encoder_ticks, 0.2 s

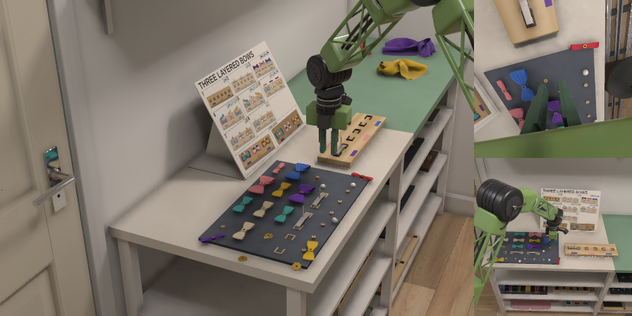R joints 7 38 98 -2 44 58, 867 -111 83, 0 -3 -100, -90 -44 1, 20. Torso joints 533. Base. Camera -325 1056 910, 72 -52 -45, -60 -80 -3
2133,2483,3165,2024,2544,2711,20,533,0,0,2048

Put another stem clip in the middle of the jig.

2102,2461,3218,2035,2512,2734,20,532,0,0,2048
